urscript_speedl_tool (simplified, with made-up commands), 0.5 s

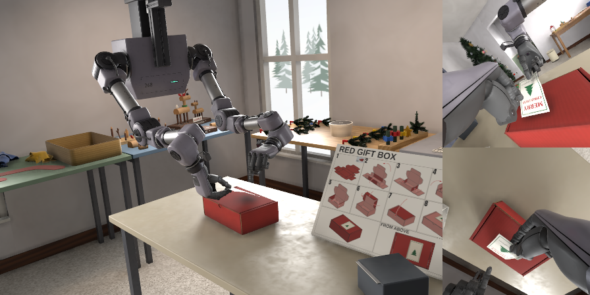R -20 477 1388, 78 37 51, -27 93 -26, 0, tips 15 40 124, 21 51 125, 5 50 124, -12 43 56, -28 40 50. L 71 461 1439, -30 87 -40, 53 50 69, 0, tips 21 -44 80, 20 -46 124, 5 -43 75, -11 -40 66, -27 -37 60. Base. Camera 1366, -2 23 97, 100 9 0

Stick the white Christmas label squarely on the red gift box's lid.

right: speedl(in_tool([-0.005, 0.053, 0.023, -0.24, -0.02, 0.00]), a=5)
right: rq_move(255)
right: set_thumb([0.000, 0.000, 0.000])
right: set_index([0.000, 0.000, 0.000])
right: set_middle([0.000, 0.000, 0.000])
right: set_ring([0.000, 0.000, 0.000])
right: set_little([0.000, 0.000, 0.000])
left: speedl(in_tool([0.000, 0.035, 0.057, 0.00, 0.00, 0.00]), a=5)
left: rq_move(255)
left: set_thumb([0.000, 0.000, 0.000])
left: set_index([0.000, 0.000, 0.000])
left: set_middle([0.000, 0.000, 0.000])
left: set_ring([0.000, 0.000, 0.000])
left: set_little([0.000, 0.000, 0.000])
set_base([0.000, 0.000, 0.000])
